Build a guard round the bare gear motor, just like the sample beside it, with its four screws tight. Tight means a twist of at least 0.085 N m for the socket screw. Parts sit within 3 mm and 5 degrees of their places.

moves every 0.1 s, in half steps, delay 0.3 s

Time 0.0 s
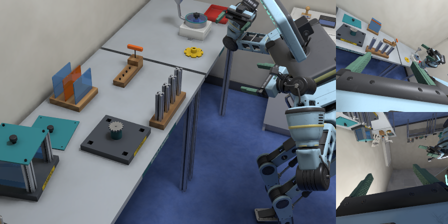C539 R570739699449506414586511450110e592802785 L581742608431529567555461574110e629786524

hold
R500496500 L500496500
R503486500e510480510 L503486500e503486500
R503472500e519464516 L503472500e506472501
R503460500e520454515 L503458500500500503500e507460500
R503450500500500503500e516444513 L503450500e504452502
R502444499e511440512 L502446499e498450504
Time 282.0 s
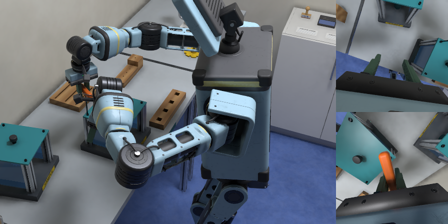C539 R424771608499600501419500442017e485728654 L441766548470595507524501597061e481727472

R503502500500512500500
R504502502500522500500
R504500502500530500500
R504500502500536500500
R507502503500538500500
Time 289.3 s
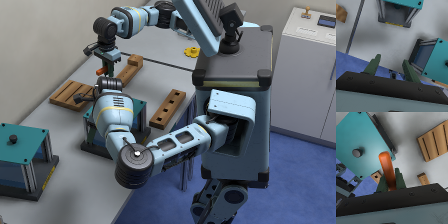C539 R445770645502600502425500567017e499726696 L441766548470595507524501597061e481727472

hold
hold
R502500499500504500500
R502502499500512500500
R502502496500522500500
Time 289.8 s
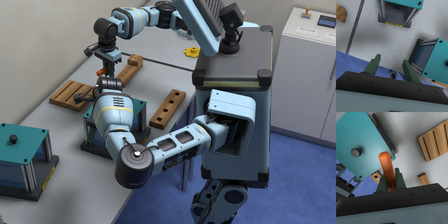C539 R445771645502600502425500567017e499726697 L441766548470595507524501597061e481727472

R504500495500530500500
R504500495500534500500
R504500495500538500500
R504502495500538500500
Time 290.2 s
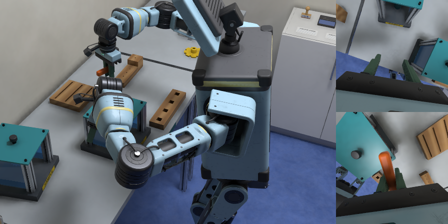C539 R445771645502600502434500575017e499727696 L441766548470595507524501597061e481727472

R504502495499538498500
R501502494499538498500
R501502494500538500500
R501502494500538500500
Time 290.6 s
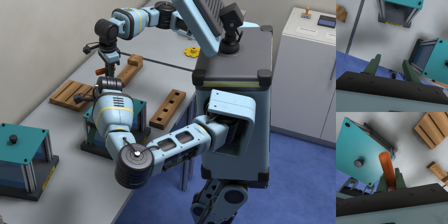C539 R446771644502600501457500590017e499727696 L441766548470595507524501597061e481727472

R501502494500538500500
R501500494500538500500
R500500493500538500500
R500502493500538500500
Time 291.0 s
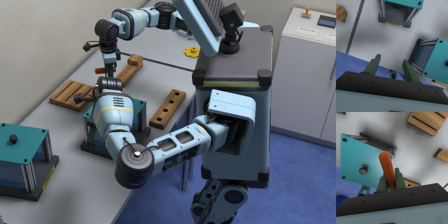C539 R446771642503600500485500599017e499727696 L441766548470595507524501597061e481727472

R500500493500538500500
R498500494499538498500
R498500494499536498500
R497502495500536500500
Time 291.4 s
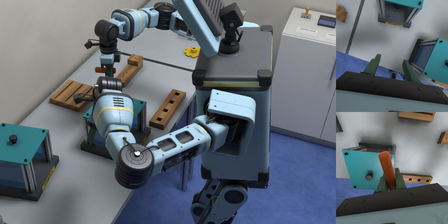C539 R446771641502600500517500599017e499727695 L441766548470595507524501597061e481727472

R497502495500538500500
R497500495500538500500
R497500495500538500500
R497500495500538500500
